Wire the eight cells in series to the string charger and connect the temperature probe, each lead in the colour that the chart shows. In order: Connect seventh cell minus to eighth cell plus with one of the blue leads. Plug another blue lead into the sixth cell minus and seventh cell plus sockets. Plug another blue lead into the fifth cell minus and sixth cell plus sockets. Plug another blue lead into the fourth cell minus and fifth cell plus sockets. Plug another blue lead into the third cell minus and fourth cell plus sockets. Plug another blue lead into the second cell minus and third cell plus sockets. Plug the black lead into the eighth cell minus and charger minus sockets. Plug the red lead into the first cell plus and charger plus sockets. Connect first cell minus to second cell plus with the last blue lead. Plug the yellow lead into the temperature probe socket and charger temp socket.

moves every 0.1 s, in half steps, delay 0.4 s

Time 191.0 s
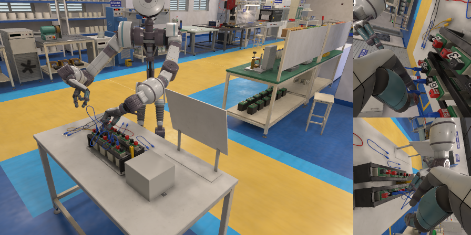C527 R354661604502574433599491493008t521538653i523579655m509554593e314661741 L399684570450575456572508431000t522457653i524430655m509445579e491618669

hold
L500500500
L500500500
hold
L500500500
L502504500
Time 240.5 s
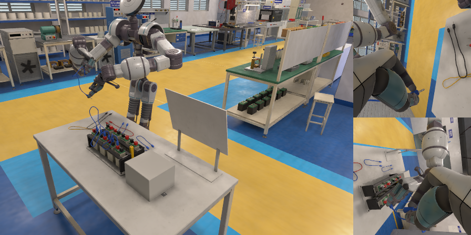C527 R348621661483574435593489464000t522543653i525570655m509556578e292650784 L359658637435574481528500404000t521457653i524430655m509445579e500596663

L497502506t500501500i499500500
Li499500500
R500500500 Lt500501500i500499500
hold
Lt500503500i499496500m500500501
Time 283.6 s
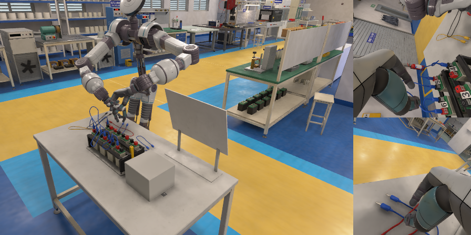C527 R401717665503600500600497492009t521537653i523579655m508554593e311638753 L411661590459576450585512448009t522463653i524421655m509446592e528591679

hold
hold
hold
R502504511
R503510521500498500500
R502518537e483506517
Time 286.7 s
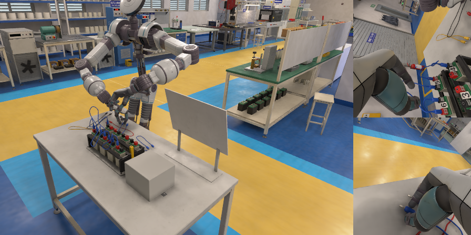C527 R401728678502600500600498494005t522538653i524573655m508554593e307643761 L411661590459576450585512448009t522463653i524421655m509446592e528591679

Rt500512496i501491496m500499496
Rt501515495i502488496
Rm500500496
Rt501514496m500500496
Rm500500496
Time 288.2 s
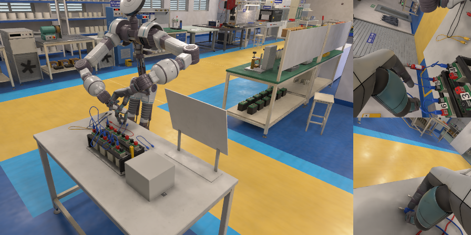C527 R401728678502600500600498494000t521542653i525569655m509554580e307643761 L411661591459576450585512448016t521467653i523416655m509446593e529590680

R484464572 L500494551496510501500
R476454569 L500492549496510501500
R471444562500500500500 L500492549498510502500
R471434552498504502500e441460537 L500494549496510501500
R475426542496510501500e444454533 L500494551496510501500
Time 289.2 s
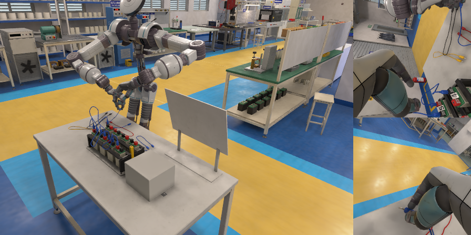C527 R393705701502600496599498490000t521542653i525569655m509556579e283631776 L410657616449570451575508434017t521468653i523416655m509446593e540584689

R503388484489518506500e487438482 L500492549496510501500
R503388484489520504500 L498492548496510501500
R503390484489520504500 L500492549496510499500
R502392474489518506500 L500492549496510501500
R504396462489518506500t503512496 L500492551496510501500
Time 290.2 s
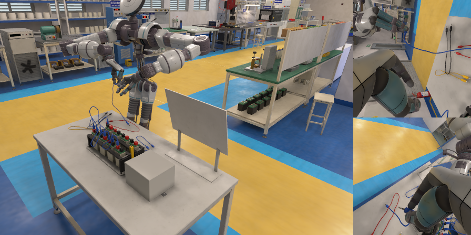C527 R392651694489597479591502459000t521542653i525569655m509556579e276603770 L410652640439565454563504422017t521468653i523416655m509446593e548577698

R504414426487520506500 L491496533498508502500
R506416426487520506500 L479502515498506500500
R506416426487518506500 L470508495
R504420428487518506500e539440462 L464514484
R503426434489516506500 L467514478
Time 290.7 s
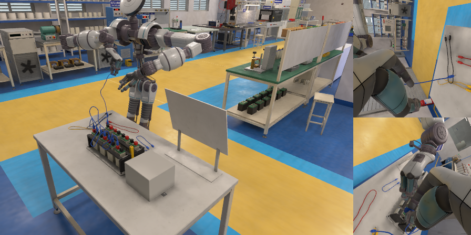C527 R393625675479593471582501443000t522542653i525569655m509556579e283588758 L409650654435562457555500417017t521468653i523416655m509446593e551574701

R502444450491512505500 L474510484
R503464468493508503500 L484504489
R500484488496504501500 L492502497
R500494498
hold
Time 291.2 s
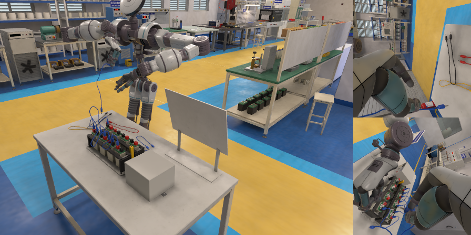C527 R394604656469589467571498430000t522542653i525569655m509556579e293573747 L402652654433562458553500415017t521468653i523416655m509446593e547579696

hold
hold
hold
R498502498
L498498500
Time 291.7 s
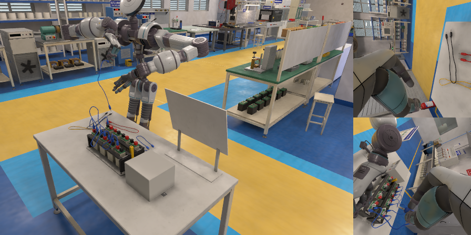C527 R394599651467588465569497427000t522542653i525569655m509556579e296570745 L400652652434562458553500415017t521468653i523416655m509446593e545580694

hold
hold
hold
hold
hold
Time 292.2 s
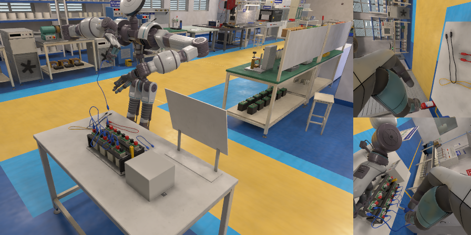C527 R394599651467588465569497427000t522542653i525569655m509556579e296571745 L400652652434562458553500415017t521468653i523416655m509446593e545580694

hold
hold
hold
hold
hold
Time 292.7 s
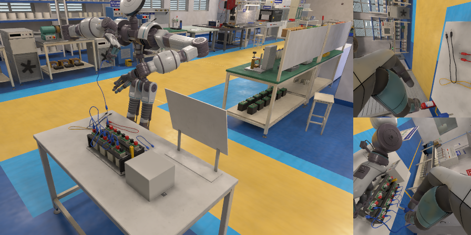C527 R394599651467588465569497427000t522542653i525569655m509556579e296571745 L400652652434562458553500415017t521468653i523416655m509446593e545580694

hold
hold
hold
hold
hold
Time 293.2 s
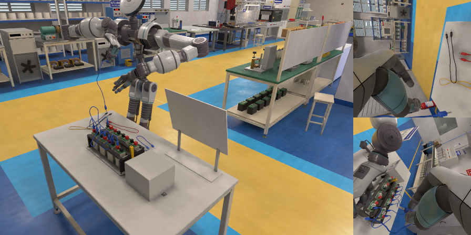C527 R394599651467588465569497427000t522542653i525569655m509556579e296571745 L400652652434562458553500415017t521468653i523416655m509446593e545580694

hold
hold
hold
hold
hold
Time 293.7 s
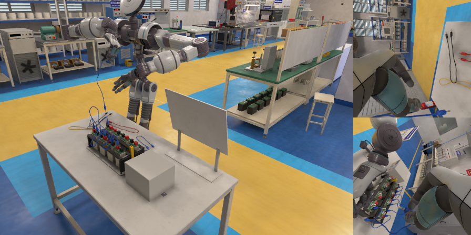C527 R394599651467588465569497427000t522542653i525569655m509556579e296571745 L400652652434562458553500415017t521468653i523416655m509446593e545580694

hold
hold
Rt504512497
hold
hold
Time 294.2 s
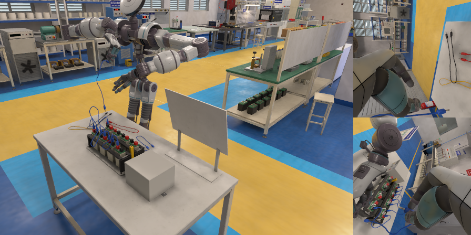C527 R394599651467588465569497427000t522542653i525569655m509556579e296571745 L400652652434562458553500415017t521468653i523416655m509446593e545580694

hold
hold
hold
hold
Rt501512496
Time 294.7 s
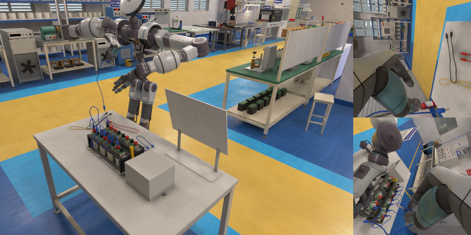C527 R394599651467588465569497427000t523542653i525569655m509556579e296571745 L400652652434562458553500415017t521468653i523416655m509446593e545580694

hold
hold
hold
hold
hold
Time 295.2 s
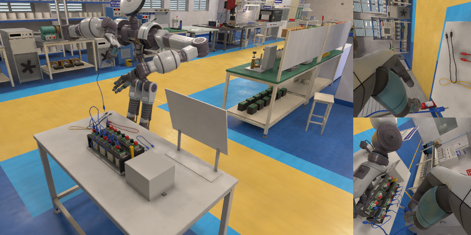C527 R394599651467588465569497427000t523542653i525569655m509556579e296571745 L400652652434562458553500415017t521468653i523416655m509446593e545580694

hold
hold
hold
hold
hold
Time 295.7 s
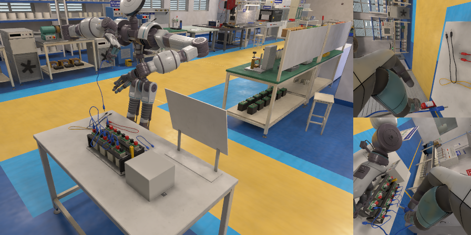C527 R394599651467588465569497427000t523542653i525569655m509556579e296571745 L400652652434562458553500415017t521468653i523416655m509446593e545580694

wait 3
L494506497502496498500
L487514494503490496500
L477528490503480494500
L470536485506472491500
L466538484506470491500
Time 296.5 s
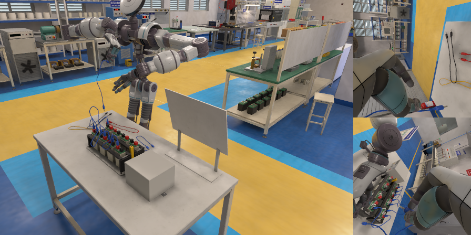C527 R394599651467588465569497427000t523542653i525569655m509556579e296571745 L400652652434562458553500415017t521468653i523416655m509446593e545580694

L466538484506470491500
L468536485506470491500e466518470
L468534485506472491500
L468532485506472491500
L468538483506472491500
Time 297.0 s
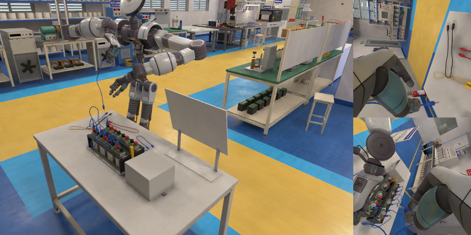C527 R394599651467588465569497427000t523542653i525569655m509556579e296571745 L395659649444567451565500424017t521468653i523416655m509446593e541585689

L471532477503476492500
L476526474501486496500
Rt500512497i502487495 L480520472500494498500
L484518473500498500500
R500500500 L488514476
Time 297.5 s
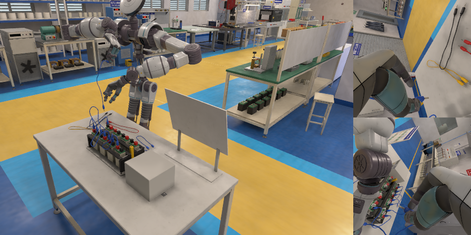C527 R394599651467588465569497427000t523542653i525569655m509556579e296571745 L386669644465574443583497445017t521468653i523416655m509446593e531591681

L491510480
L494506489
hold
hold
hold
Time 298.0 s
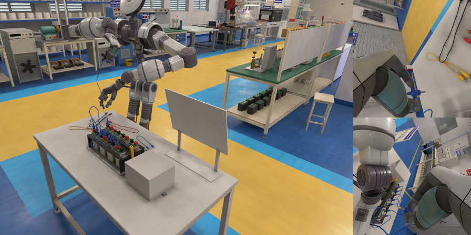C527 R394599651467588465569497427001t522541653i525568654m509556579e296571745 L381675637470575441587496451017t521468653i523416655m509446593e524596677

hold
hold
hold
Rt503513497
Lt500499500i500501500
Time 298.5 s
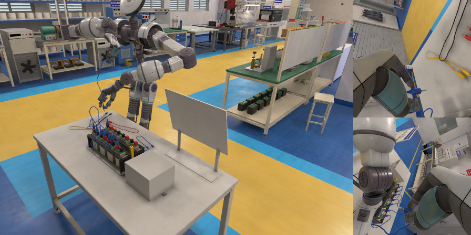C527 R394599651467588465569497427001t522541653i525568654m509556579e296571745 L380676636470575441587496451017t521468653i523416655m509446593e523596676

L502502502
Lt501495499i501504499m500500499
L502502502t500498500i500502500m500500501
Lt500497500i500503500m500500501
Lt500498501i500502501m500500501
Li500504500
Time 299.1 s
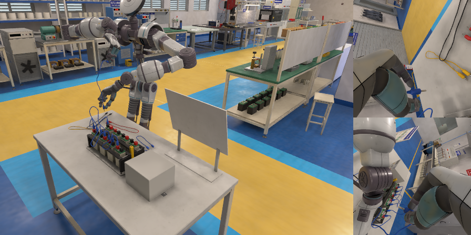C527 R394599651467588465569497427001t522541654i525568654m509556579e296571745 L381676636470575441587496451016t521467653i523416655m509446593e523596676

Lt500497500i501504500
Lt500495500i501505500
Li501504500
Lt500496500i500504500
Lt500496500i500504500
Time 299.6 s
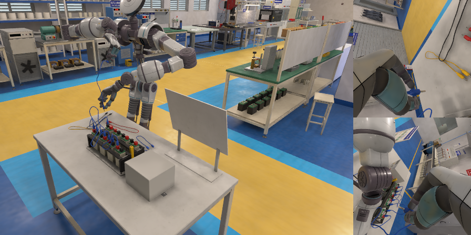C527 R394599651467588465569497427001t522541654i525568654m509556579e296571745 L381676636470575441587496451010t522463653i523421655m509446593e524596676

Lt499496500i500504500
Lt499500500i500501500
Lt501495498i501505498m500500498
Lt502490497i502509497m500501496
Lt502487496i502512496
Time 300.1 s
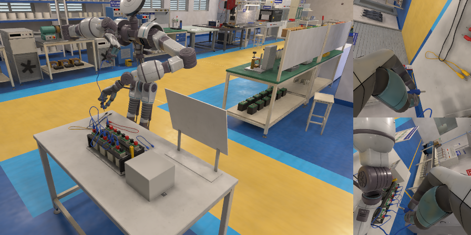C527 R394599651467588465569497427001t522541654i525568654m509556579e296571745 L381676636470575441587496451002t522458653i524426655m509446593e524596676

Lm500500496
Lm500500496
Lm500500496
Lm500500496
Lm500500496
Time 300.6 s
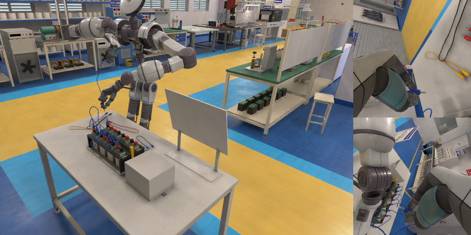C527 R394599651467588465569497427001t522541654i525568654m509556579e296571745 L381676636470575441587496451000t521456653i525429655m509446590e524596676

hold
Lm500500496
hold
R491506503498496500500t501514496i502488496 L508492499500502500500
R479512505498490502500 L520482499500504500500m500498498
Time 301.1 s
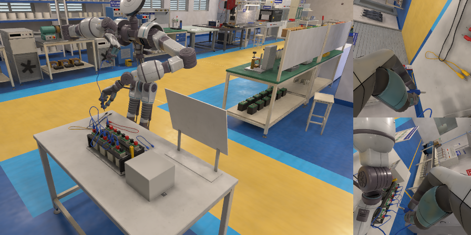C527 R394599651467588465569497427001t522541654i525568654m509556579e296571745 L381676636470575441587496451000t521456653i524429655m509446584e524596676

R456526511495480503500 L541462497502508502500
R439534516493470503500 L558444495504512503500
R426546520493466503500 L570430495504516503500
R426552520493464503500 L567420497503520505500
R433560515493464503500e441544573 L561410498503522505500
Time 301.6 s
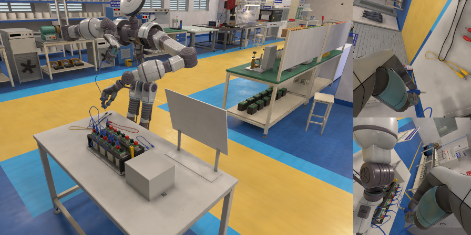C527 R392600651468587463571497430000t522542654i525569655m509556579e294572747 L383674636469575441586496449000t521456653i524429655m509446579e525595677

R443566511491466505500 L555402501503524505500
R454570509491466505500 L546396506503526505500
R462574508491466505500 L535396508505526505500
R473568504491466505500 L521396510505526505500
R484568499491464505500 L508396513505524505500
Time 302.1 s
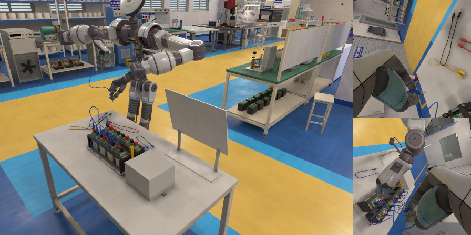C527 R375612655478583450589496454000t522542654i525569655m509556579e277584764 L399656636459575448578499438000t521456653i524429655m509444578e540584688

R495570495493464505500 L500398514503524505500
R501568494493464505500 L493402517504524503500t503488496
R516562490493470505500e513540492 L481408519504524503500
R531556487495478503500e519534481 L466416521504522503500
R547548485498488502500e527526470 L452426522504518503500
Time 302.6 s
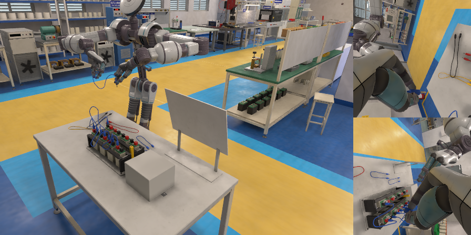C527 R367630656492578437599497484000t522542654i525569655m509556579e271596776 L406629639446574461562505422000t521456653i524429655m509444578e545578694

R556540483 L443438523504514503500e453502456
R547526485 L452456518504510503500
R530518493t502510497i501490497 L467472513502508502500
R514510498t501504499i501496499 L485488508
Rt500499500i500500499
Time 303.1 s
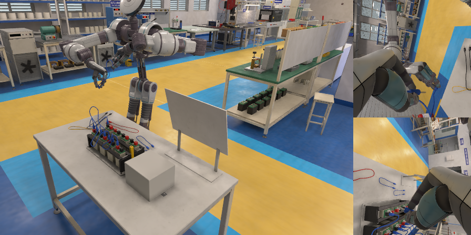C527 R373646653505574433600500507000t522542654i525569655m509556579e275606773 L399606645437574474546508412000t522456653i524428655m509444578e539579687

Ri500501500
Rt500499500
Ri500501500
Rt500498500i500502500
Rt500495500i499507500m500498504
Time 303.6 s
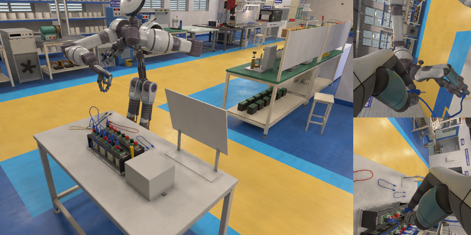C527 R381650651505574433600500507001t522541654i525570655m509556579e279608768 L392599648435573479541510409000t522456653i524428655m509444578e533579682

Rt500497500i499507500m500499504
Rt500499500m500499509
Rt500501500m500500505
hold
Rm500500503
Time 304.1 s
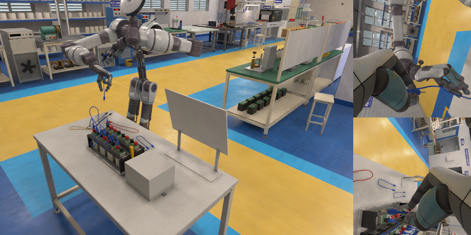C527 R381650651505574433600500507004t522539654i524572655m509556579e279608768 L392599648435573479541510409000t522456653i524428655m509444578e533579682

hold
Ri500501500m500500503
R499498504496500499500t500496500i499504500m500500503
R500494510492500499500t500495500i499506500
R498490522484500499500m500500502
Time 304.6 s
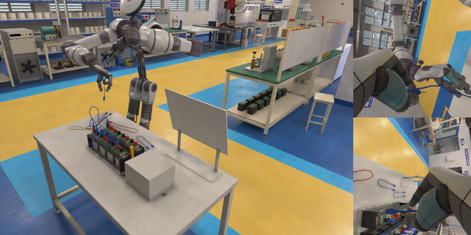C527 R381650651505574433600500507008t521537654i524578655m509554588e279608768 L392599648435573479541510409000t522456653i524428655m509444578e533579682

R496484534480500499500
R496482546480500499500
R497480552484498499500
R496484546
R497490532
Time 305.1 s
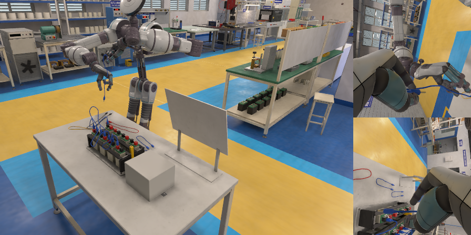C527 R381648653505570429600500507015t521533654i523583655m509554592e277609771 L392599647435573479541510409000t522456653i524428655m509444578e533579682

R499496516
hold
hold
hold
Lt504489497i502512496
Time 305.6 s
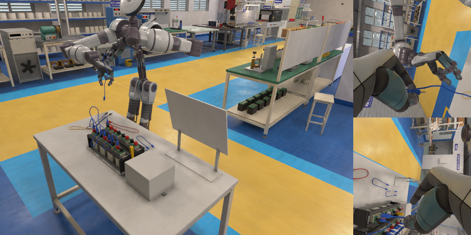C527 R380644664506562422600500508016t521532654i523584655m509554593e271611782 L392599648435573479541510409000t522456653i524428655m509444578e533579682

hold
hold
R500498502 L498500500
hold
hold
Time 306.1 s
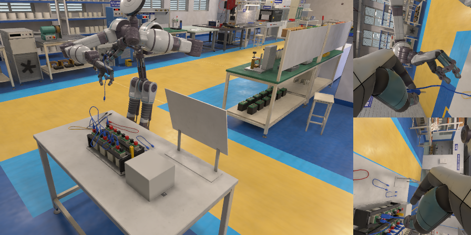C527 R379644665506562422600500508016t521532654i523584655m509554593e271611783 L392599648435573479541510409000t522456653i524429655m509444578e533579682

hold
hold
hold
hold
hold
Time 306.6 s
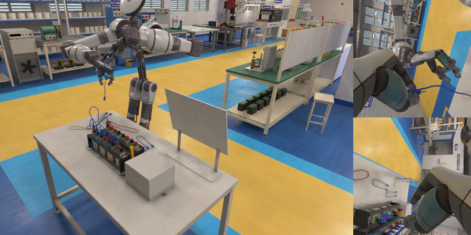C527 R379644665506562422600500508016t521532654i523584655m509554593e271611783 L392599648435573479541510409000t523456653i525429655m509444578e533579682

R506502499502506502500
R511506496504514503500
R519510493505524505500 Lt501488496
R524512492509532510500
R530512491508536511500
R531512487508538511500
R529514486509538510500
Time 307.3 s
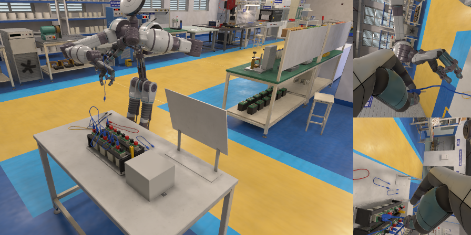C527 R380644665500564423600502501016t521532654i523584655m509554593e272612781 L391599648435573479541510409000t523456653i525429655m509444578e533579682

R528512488509538510500
R528514488510540512500
R530514489510540512500
R531514487510538512500
R529514486510538512500
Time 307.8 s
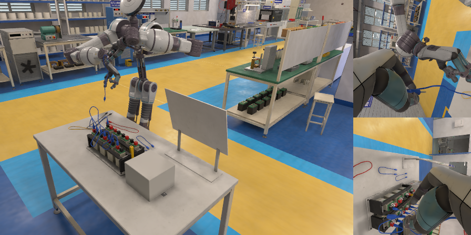C527 R386648662471568433595511471016t521532654i523584655m509554593e283621769 L392599648435573479541510409000t522456653i524429655m509444578e533579682

R529514486510538512500
R529516486510538512500e575492437
R525518486508536511500e567472440
R515520484509532510500e554460446
R489528480507524507500e527472472
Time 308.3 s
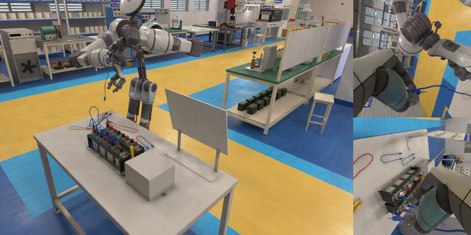C527 R392652659445569454578524442016t521532654i523584655m509554593e301624753 L392599648435573479541510409000t522456653i524429655m509444578e533579682

R463538476503514505500
R449536475
R449530477
R457522481
R466516482
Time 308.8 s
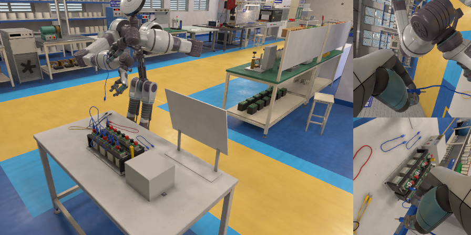C527 R395657656430567475558533426016t521532654i523584655m509554593e316618740 L392599648435573479541510409000t522456653i525429655m509444578e533579682

R478510486
R483508491
R491504494
hold
R500500500
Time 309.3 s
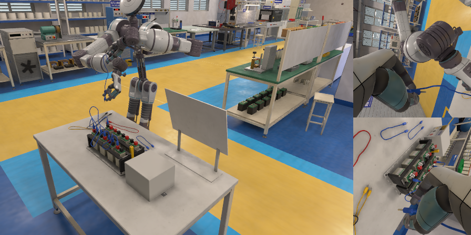C527 R383664651429566477556534425016t521532654i523584655m509554593e312620743 L391599648435573479541510409000t522456653i525429655m509444578e533579682

hold
hold
hold
hold
hold
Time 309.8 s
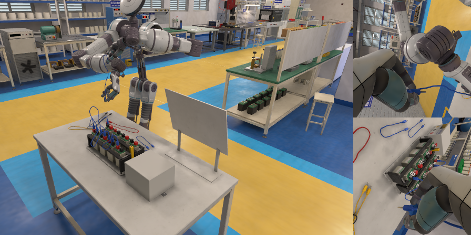C527 R381665649429566476557534425016t521532654i523584655m509554593e310620744 L391599648435573479541510409000t522456653i525429655m509444578e533579682

R502502500
hold
hold
hold
hold
hold
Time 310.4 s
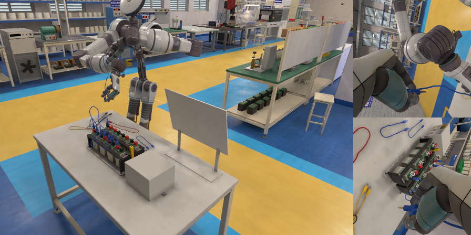C527 R381665649429566476557534425016t521532654i523584655m509554593e311620744 L392599648435573479541510409000t522456653i525429655m509444578e533579682

hold
R502500500t500504500i500498500
R504500501t501507499i501495499m500500499
Rt500503500i500498500m499500500
Rt500504500i501497500
Rt499504500i500497500m500500501
Rt499505500i500495500
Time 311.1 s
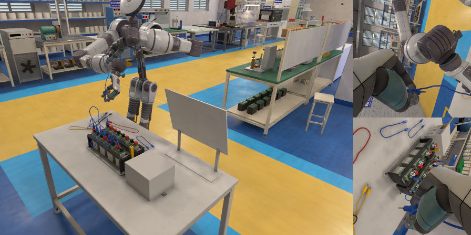C527 R381665649429566476557534425014t521534654i523583655m509554593e311620744 L392599648435573479541510409000t522456653i524429655m509444578e533579682

Rt500505500i500496500
Rt500505500i500496500
Rt500505500i500495500
Rt500505500
Rt500504499m500500499
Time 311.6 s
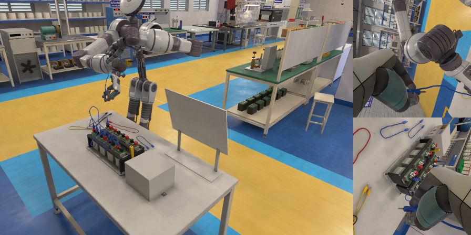C527 R382665649429566476557534425004t521541653i523577655m509554593e311620744 L392599648435573479541510409000t522456653i525429655m509444578e533579682

Rt501510497i501491497m500500497
Rt502514495i502487495m500499496
Rt502515495i503485495m500500496
Ri502486496m500500496
Rm500500496
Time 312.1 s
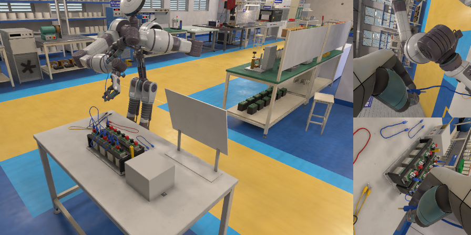C527 R382665649429566476557534425000t521545654i524574655m509554593e311620744 L392599648435573479541510409000t522456653i524429655m509444578e533579682

Rm500500496
Rm500500496
hold
Rm500500496
Lt503489497
